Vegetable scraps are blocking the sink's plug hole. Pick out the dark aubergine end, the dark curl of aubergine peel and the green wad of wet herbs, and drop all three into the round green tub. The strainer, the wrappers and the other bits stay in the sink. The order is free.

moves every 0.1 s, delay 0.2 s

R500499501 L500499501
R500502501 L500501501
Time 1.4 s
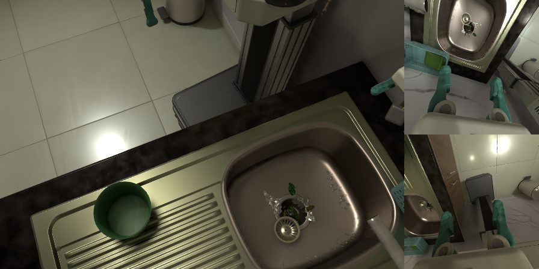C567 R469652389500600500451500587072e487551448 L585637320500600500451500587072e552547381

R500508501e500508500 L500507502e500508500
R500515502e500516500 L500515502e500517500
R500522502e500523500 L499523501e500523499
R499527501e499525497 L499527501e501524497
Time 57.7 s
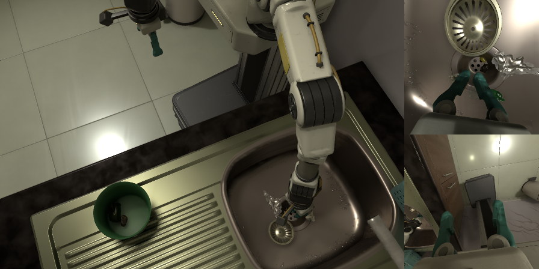C567 R469680389500600500451500587072e487579448 L574772300511598483448520583006e558647331

L495510509507499505500
L496511507
L497511505
L499509502
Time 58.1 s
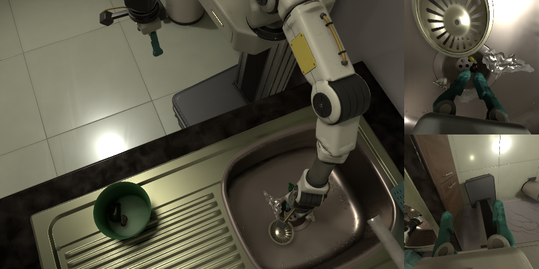C567 R469680389500600500451500587072e487579448 L572777304501600499446501584006e570653336

L500506500
L501505498
L502504498
L502503498
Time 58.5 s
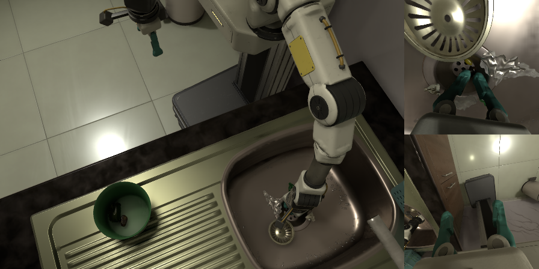C567 R469680389500600500451500587072e487579448 L572781304500600500446500584006e570657337

L503502497500498500500
L504502497500495500500
L505501496500492500500
L505500496500492500500
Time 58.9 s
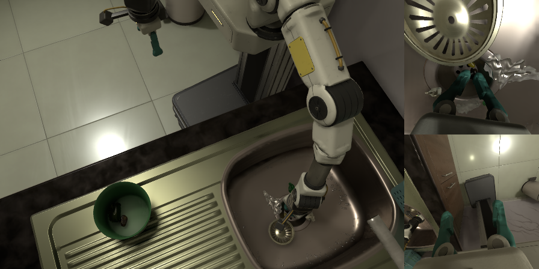C567 R469680389500600500451500587072e487579448 L572782303500600500446500584006e570660337

L504499497500493500514
L502495499
L500492500
L500492500
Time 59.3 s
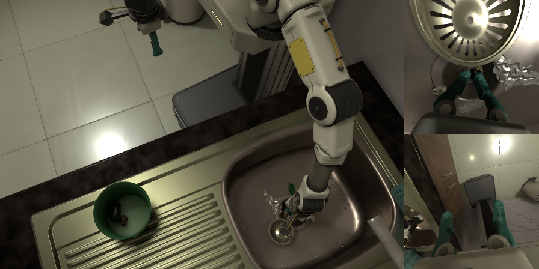C567 R469680389500600500451500587072e487579448 L574782301500600501438499578006e570661338

hold
hold
hold
hold
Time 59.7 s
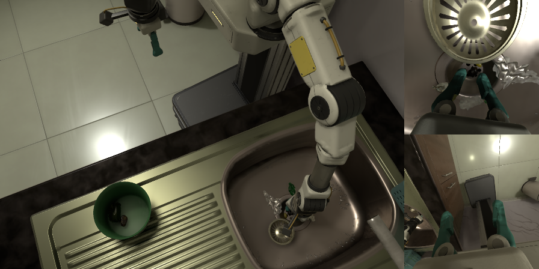C567 R469680389500600500451500587072e487579448 L574780301500600500437500577020e570659337

hold
L499502501499502500500
L498506501499503500500
L498507501500503500500
L499506501
L500505501
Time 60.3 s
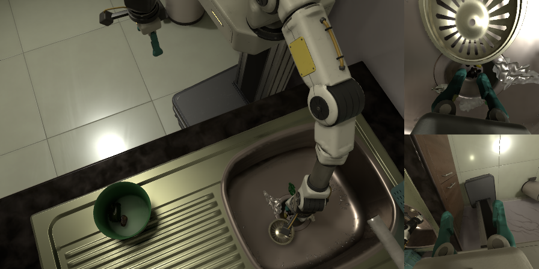C567 R469680389500600500451500587072e487579448 L574781301500600500438500579020e570660338

L500505501
hold
hold
hold
